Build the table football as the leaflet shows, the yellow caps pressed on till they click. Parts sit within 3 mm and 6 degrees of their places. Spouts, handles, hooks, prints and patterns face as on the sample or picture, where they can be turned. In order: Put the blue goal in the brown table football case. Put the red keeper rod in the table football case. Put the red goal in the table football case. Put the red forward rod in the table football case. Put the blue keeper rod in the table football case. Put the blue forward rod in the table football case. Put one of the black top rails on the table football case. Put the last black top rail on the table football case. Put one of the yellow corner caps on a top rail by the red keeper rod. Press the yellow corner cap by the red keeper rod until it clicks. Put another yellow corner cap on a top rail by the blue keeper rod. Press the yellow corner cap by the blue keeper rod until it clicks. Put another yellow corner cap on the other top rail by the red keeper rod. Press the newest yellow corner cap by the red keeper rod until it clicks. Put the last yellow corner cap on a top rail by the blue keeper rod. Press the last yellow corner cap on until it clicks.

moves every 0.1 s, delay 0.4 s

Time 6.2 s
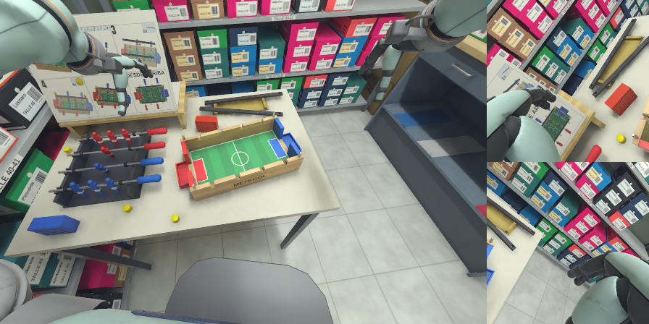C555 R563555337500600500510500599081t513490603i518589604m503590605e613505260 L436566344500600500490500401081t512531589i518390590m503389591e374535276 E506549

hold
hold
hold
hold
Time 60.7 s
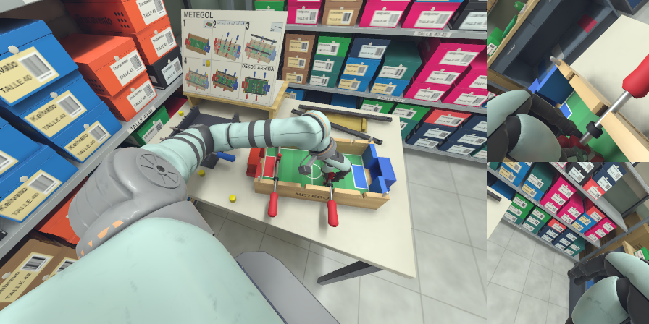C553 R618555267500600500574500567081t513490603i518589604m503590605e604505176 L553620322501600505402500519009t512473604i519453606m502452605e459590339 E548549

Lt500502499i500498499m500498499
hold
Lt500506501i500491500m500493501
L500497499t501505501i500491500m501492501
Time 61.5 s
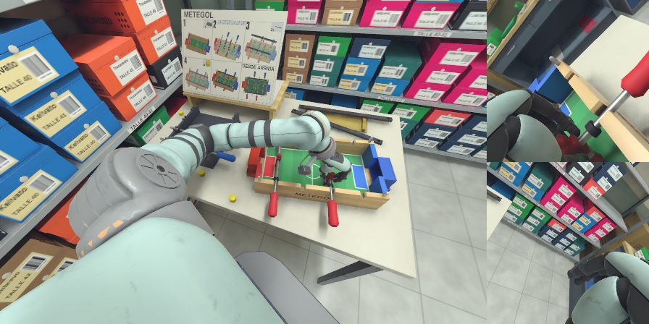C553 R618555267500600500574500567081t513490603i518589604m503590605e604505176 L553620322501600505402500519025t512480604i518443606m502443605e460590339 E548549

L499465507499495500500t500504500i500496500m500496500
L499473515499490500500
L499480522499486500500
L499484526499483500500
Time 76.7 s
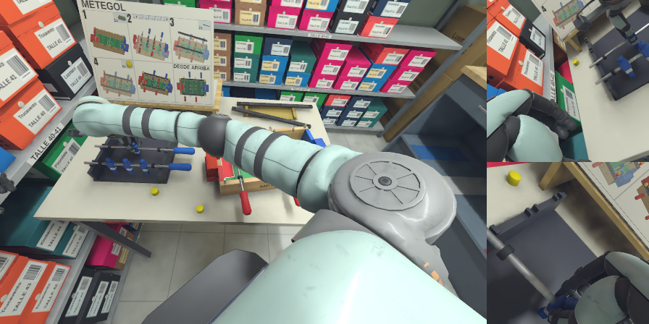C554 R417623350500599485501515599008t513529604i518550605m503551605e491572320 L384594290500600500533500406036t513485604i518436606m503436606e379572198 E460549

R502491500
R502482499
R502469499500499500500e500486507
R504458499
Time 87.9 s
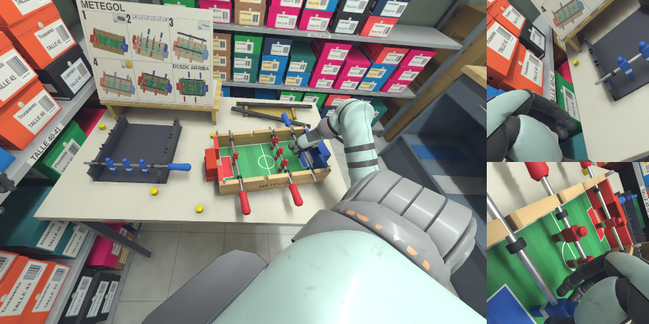C554 R558620354509594531402515484026t512520604i518557605m502558605e588609285 L383594291500600500533500406036t513485604i518436606m503436606e378572199 E460549

R480479496499508499500
R470489495498512499500
R461495494498515499500e491500515
R456497493498516499500e488501518
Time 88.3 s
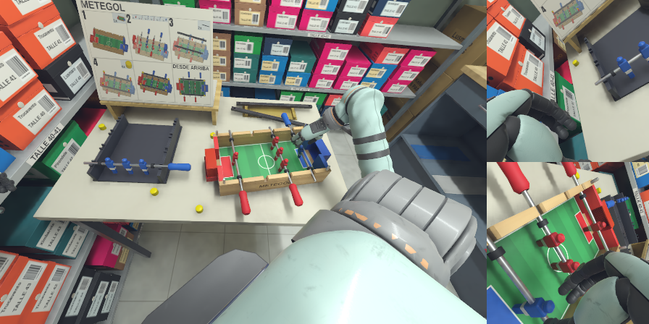C554 R556608353511594531402515487029t513518604i518560605m503560605e595602290 L383594291500600500533500406036t513485604i518436606m503436606e378572199 E460549

R455498493497517500500e488498522
R455499493497518500500e487496526
R456498493497518500500e484493530
R456498493497517501500e481490533
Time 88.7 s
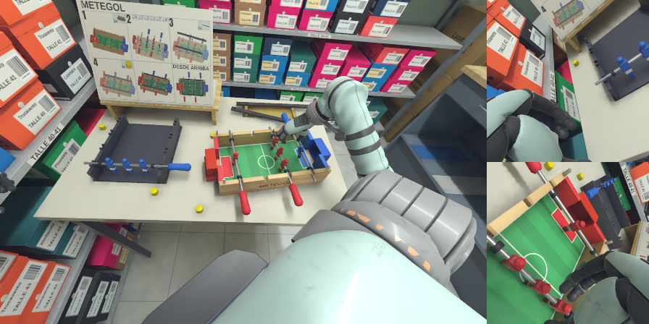C554 R540605351520595525402518508033t512517604i518562605m503562605e593600297 L383594291500600499533500406036t513485604i518436606m503436606e379572199 E460549

R455498493497517501500e477489535
R455498493497517501500e472488535
R456498493497517501500e467487534
R456498493497518501500e463488531
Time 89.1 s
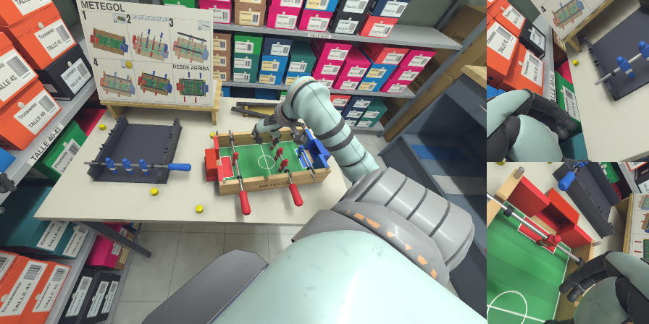C554 R520605348526596514408520533033t512517604i518562605m503562605e587596310 L383594291500600499533500406036t513485604i518436606m503436606e379572199 E460549

R456498493497518501500e459489528
R456498493497517502500e456490524
R456498493497517502500e454491521
R456498493497517502500e453490517
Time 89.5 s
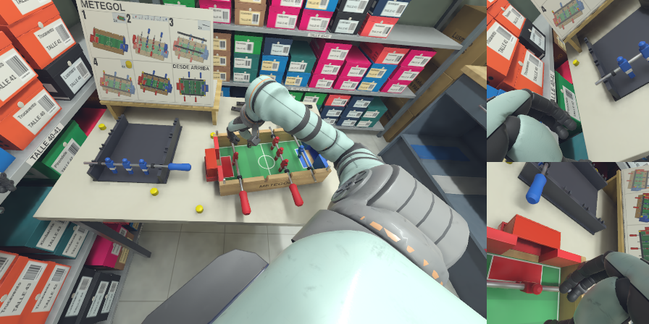C554 R503605345528596503418522553033t512517604i518562605m503562605e578591322 L383594290500600499533500406036t513485604i518436606m503436606e379572199 E460549

R456498493497517502500e453490512
R457497493497518502500e454490508
R457497493498518503500e454490505
R457498493498517503500e455491502
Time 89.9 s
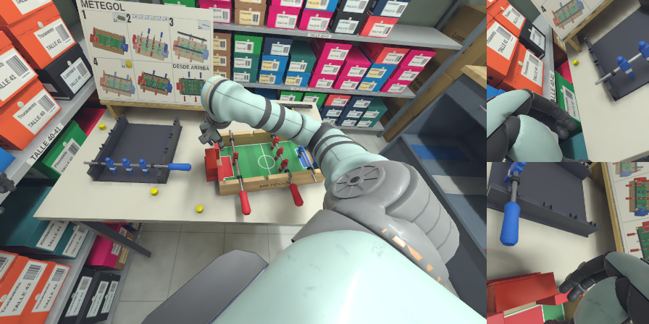C554 R481605342526596490438525574033t512517604i518562605m503562605e554584336 L383594290500600499533500406036t513485604i518436606m503436606e379572198 E460549

R457498493498517503500e455491498
R457498492498517503500e456492494
R458498492498518503500e456492491
R459498492498518503500e458493488
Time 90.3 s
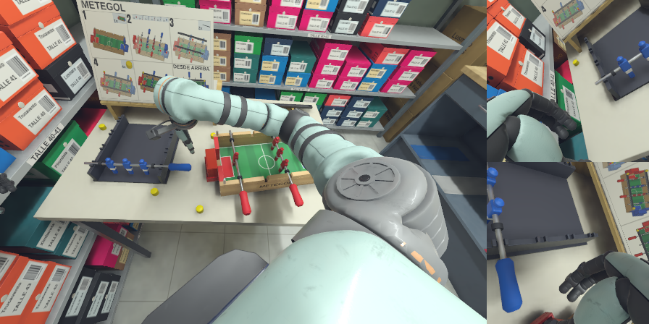C554 R464605339520596481456526586033t512517604i518562605m503562605e539580338 L383594290500600499533500406036t513485604i518436606m503436606e379572198 E460549

R459498493498517503500
R465503493499514503500
R474511494499511503500
R484515496500507502500
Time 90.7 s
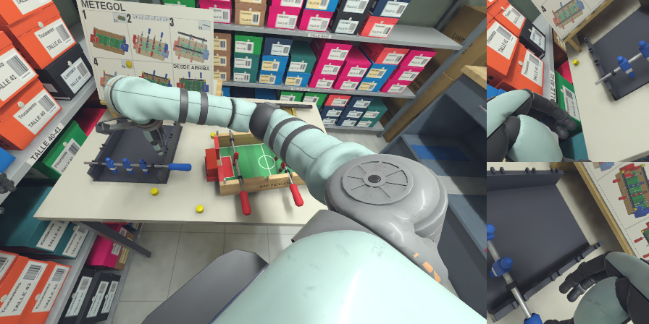C554 R442605336509596473484529594033t512517604i518562605m503562605e515574335 L384594290500600500533500406036t513485604i518436606m503436606e379572198 E460549

R493514498500503502500
R499510499
hold
hold
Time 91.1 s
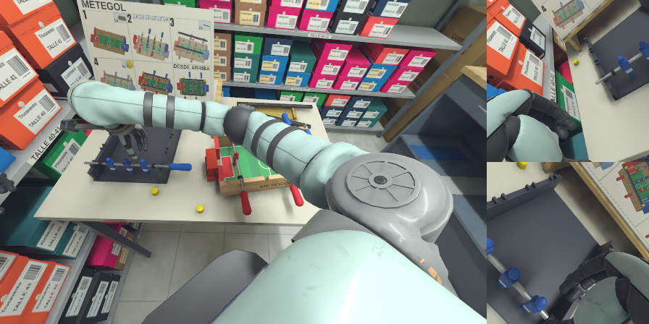C554 R430609334502595470499530595033t512517604i518562605m503562605e505573331 L384594290500600500533500406036t513485604i518436606m503436606e379572199 E460549

hold
hold
hold
R503499500
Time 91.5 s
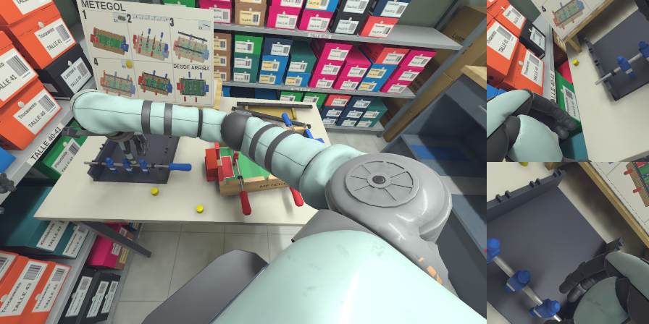C554 R429612334500595470500530595033t512517604i518562605m503562605e503576328 L384594290500600500533500406036t513485604i518436606m503436606e379572198 E460549

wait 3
Re499495502
Re500484507
Re500475511
Re500472511
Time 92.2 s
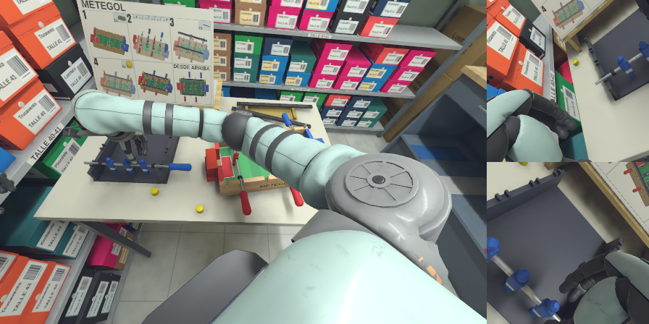C554 R429613334500595470500530595033t512517604i518562605m503562605e503576328 L384594290500600500533500406036t513485604i518436606m503436606e379572198 E460549

Re499472509
hold
Re498492501
hold
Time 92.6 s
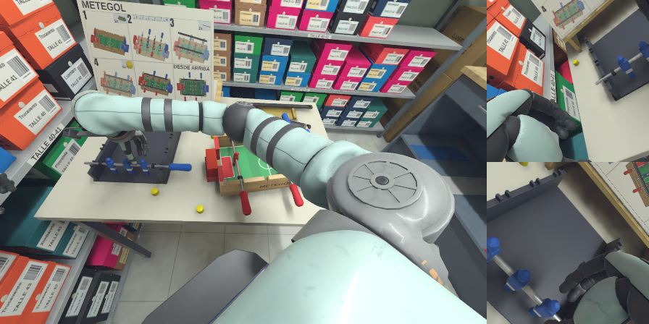C554 R429613334500596470500530596033t512517604i518562605m503562605e504567333 L384594290500600500533500406036t513485604i518436606m503436606e379572198 E460549

hold
hold
R502504500
R502510500t500503500i500498500m500498500
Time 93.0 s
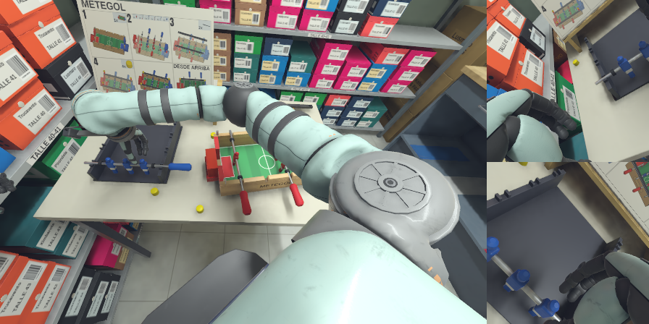C554 R429613334500595470500530595033t512517604i518562605m503562605e504561334 L384594290500600500533500406036t513485604i518436606m503436606e379572198 E460549

R501515499t500505500i500496500m500495500
R501518499501501500500
R502515500t500504500i500496500m500495500
R502509500500500500500t500503500i500496500m500495500
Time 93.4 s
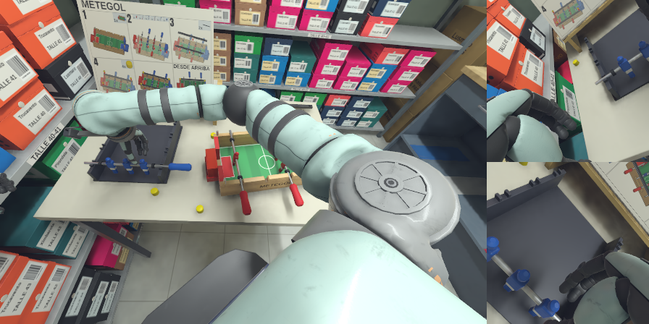C554 R429614334500595470500530595033t512517604i518562605m503562605e504562334 L384594290500600500533500406036t513485604i518436606m503436606e379572198 E460549

R501504499t500503500i500496500m500495500
R501500499t500503500i500496500m500495500
Rt500503500i500496500m500495500
Rt500503500i500496500m500495500
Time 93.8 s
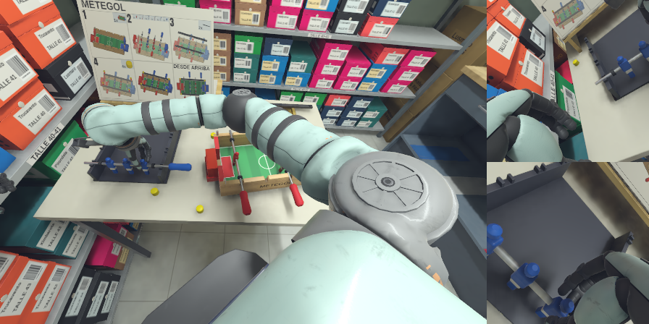C554 R429622334500596471501529596022t513522604i518557605m503556605e504566333 L384594290500600500533500405036t513485604i518436606m503436606e379572198 E460549

Rt500504500i500496500m500501500
Rt500499500i500496500
Ri500495500
Rt501514496i500492497m500493498
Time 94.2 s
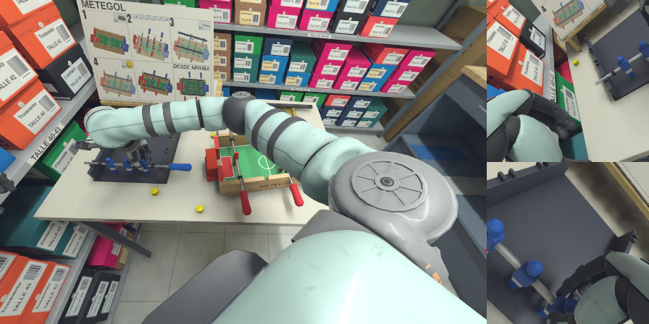C554 R429622334500596471501529596014t513525604i518552605m503551605e504567333 L384594290500600500533500406036t513485604i518436606m503436606e379572198 E460549

Rt503529487i499484492m501488495
Rt505538479i498478487m501486493
R502497500t505536480
R501490500i498477488m500487494
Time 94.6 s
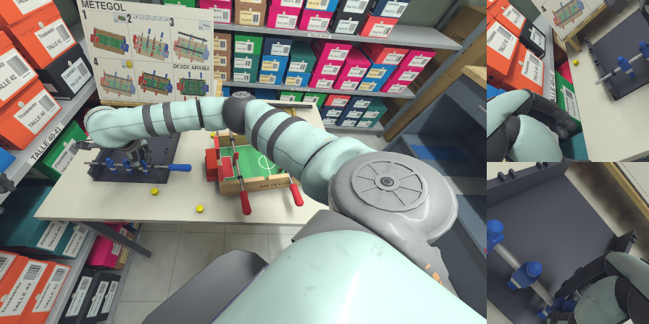C554 R429622334500596471501529596013t513525604i518549606m503552605e504567333 L384594290500600500533500406036t513485604i518436606m503436606e379572198 E460549

R501481500
R503468500
R505457500500498500500
R512458502500493500500
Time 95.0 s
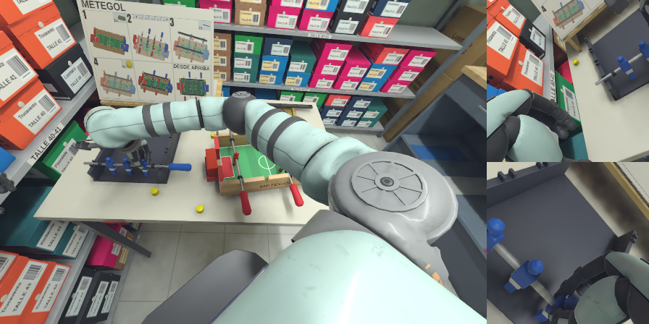C554 R429622334500596470501530596008t513529604i519549605m504549605e504567333 L384594290500600500533500405036t513485604i518436606m503436606e379572198 E460549

R520465505500489501500
R527478508500485501500
R532490509500482500500
R534495510500481500500e537511511
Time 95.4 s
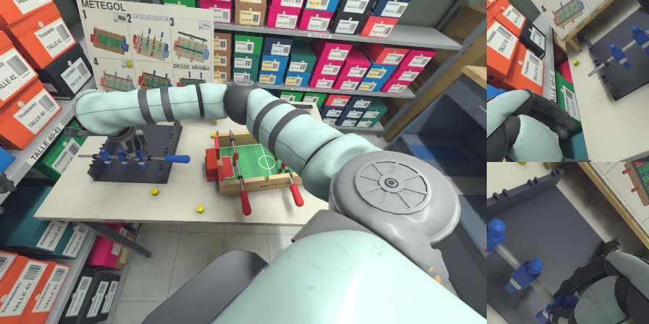C554 R431608334501596471498529596008t513529604i518549605m503549605e507557336 L384594290500600500533500405036t513485604i518436606m503436606e379572198 E460549

R534496510500481500500
R534496509500482500500
R533496509500482500500
R533497508500481500500
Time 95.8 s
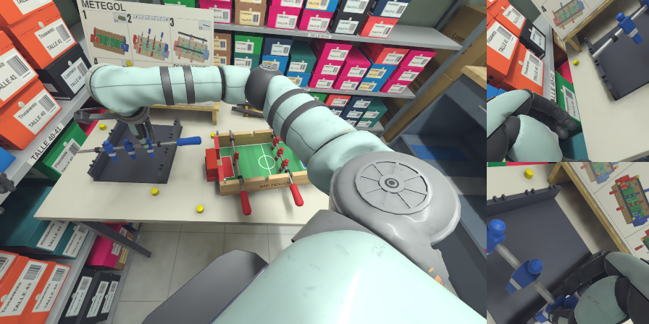C554 R441600337506596472478529593008t513529604i518549605m503549605e517555341 L384594290500600500533500405036t513485604i518436606m503436606e379572198 E460549

R533497508500481500500
R533496509500481500500
R533496509500482500500
R533497508499482500500e534504495
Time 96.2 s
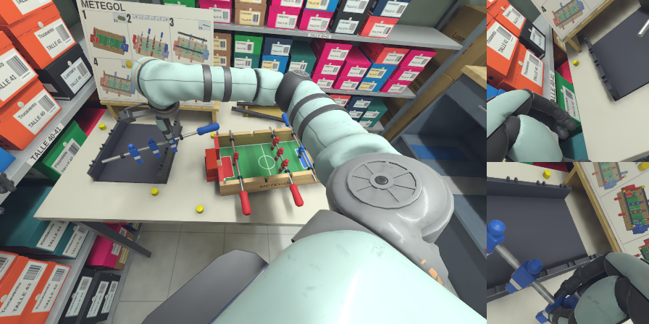C554 R455599341513596475452528583008t513529604i518549605m503549605e535559344 L383594290500600500533500405036t513485604i518436606m503436606e379572198 E460549

R533496508499481500500e533504493
R533496508500481500500
R532496508500482500500
R532497508500481500500t505534481i498476487m501486493
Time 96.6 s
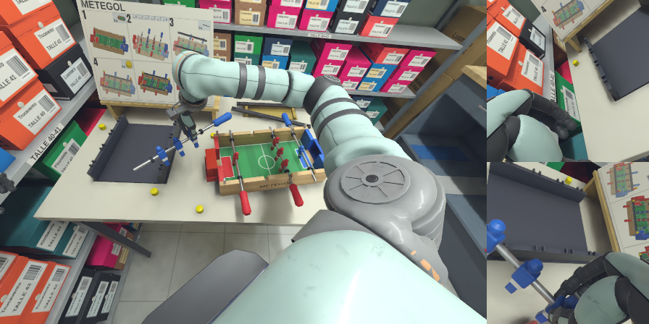C554 R472599346520596481428527564008t513529604i518549605m503549605e556561343 L383594290500600500533500405036t513485604i518436606m503436606e379572198 E460549

R533497508500481500500
R533496508499481500500
R533496508499481500500
R533497507500481500500
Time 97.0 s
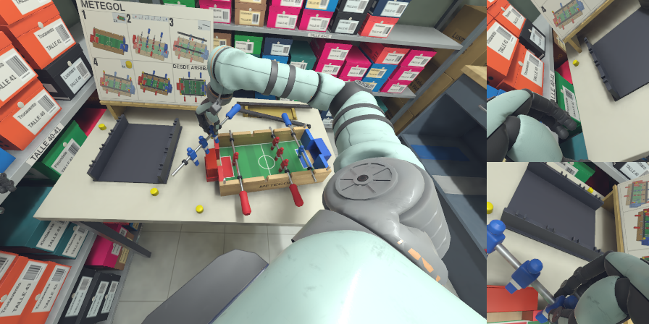C554 R486598350524596487413527540008t513529604i518549605m503549605e571560339 L383594290500600500533500405036t513485604i518436606m503436606e379572198 E460549

R532497507500482500500e519495489
R532501508500482499500t502534481e515500490
R530509507500483499500
R522520505500487500500
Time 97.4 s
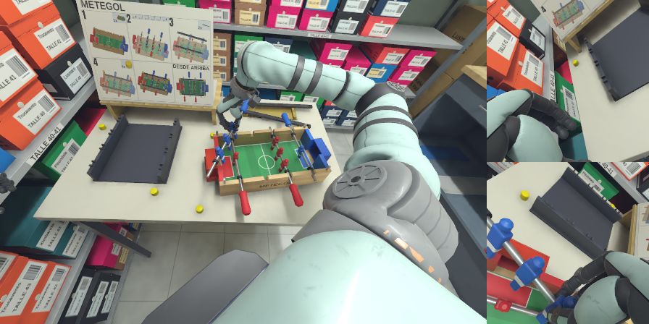C554 R499597354526596493405527517007t515529604i517549605m501547604e580557335 L383594290500600500533500405036t513485604i518436606m503436606e379572198 E460549

R514529503500492500500
R507525500500496499500
R502516499
R500507498
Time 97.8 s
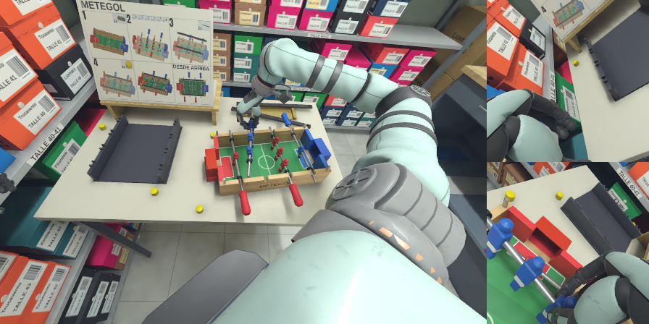C554 R513599358526596500404526490007t514528604i517549605m501547604e588556329 L383594290500600500533500405036t513485604i518436606m503436606e379572198 E460549

hold
R500498498t501534481
hold
hold
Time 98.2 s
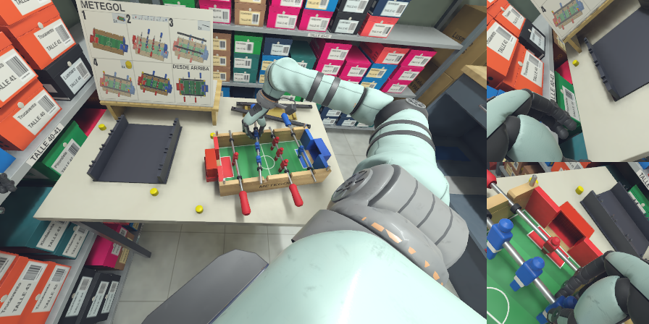C554 R517611359527596502405526483007t514528604i517549605m501547604e590562327 L383594290500600499533500406036t513485604i518436606m503436606e379572198 E460549

hold
R499497499
hold
hold
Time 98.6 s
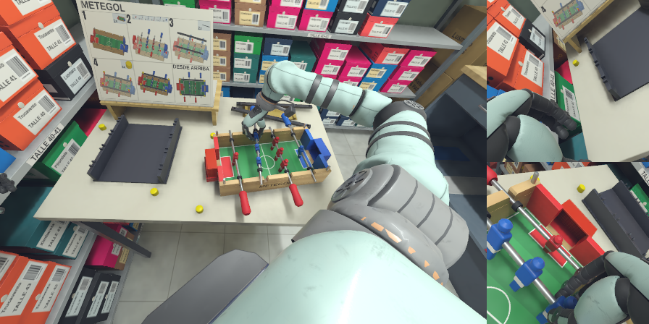C554 R517611359527596502405527483007t514528604i517549605m501547604e590562327 L383594290500600500533500406036t513485604i518436606m503436606e379572198 E460549

R500498498
Rt501534481i499476486m503487492
hold
R500498499499499500500
